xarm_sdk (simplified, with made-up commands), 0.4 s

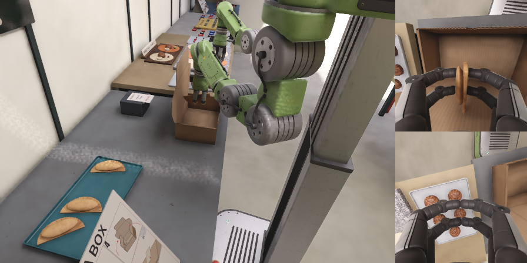R 403 -545 193, 0 13 -99, 2 99 13, 0, tips 19 -7 130, 18 6 131, -18 6 130, -18 -7 130. L 386 -224 131, 5 -28 -96, -18 94 -28, 12, tips 19 15 130, 18 -13 130, -18 -16 130, -18 15 130. Base. Camera 95 776 697, 23 -78 -58, -94 -32 7
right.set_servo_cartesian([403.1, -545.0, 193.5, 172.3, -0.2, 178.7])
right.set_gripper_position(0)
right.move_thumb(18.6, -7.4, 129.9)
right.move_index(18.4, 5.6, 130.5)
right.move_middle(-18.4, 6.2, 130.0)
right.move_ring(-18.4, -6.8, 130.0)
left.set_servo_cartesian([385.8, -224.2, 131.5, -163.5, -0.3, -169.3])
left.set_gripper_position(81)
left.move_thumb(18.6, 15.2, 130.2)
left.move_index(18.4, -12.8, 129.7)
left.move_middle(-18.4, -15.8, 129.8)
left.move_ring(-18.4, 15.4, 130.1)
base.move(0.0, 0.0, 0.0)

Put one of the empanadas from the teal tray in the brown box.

right.set_servo_cartesian([403.1, -545.0, 193.4, 172.2, -0.3, 178.7])
right.move_thumb(18.6, -5.9, 129.4)
right.move_index(18.4, 3.3, 129.0)
right.move_middle(-18.4, 5.2, 129.1)
right.move_ring(-18.4, -5.8, 129.0)
left.set_servo_cartesian([400.7, -297.5, 116.7, -156.4, 0.1, -169.4])
left.set_gripper_position(57)
left.move_thumb(18.6, 13.3, 128.9)
left.move_index(18.4, -10.8, 129.7)
left.move_middle(-18.4, -12.7, 128.6)
left.move_ring(-18.4, 9.4, 127.1)
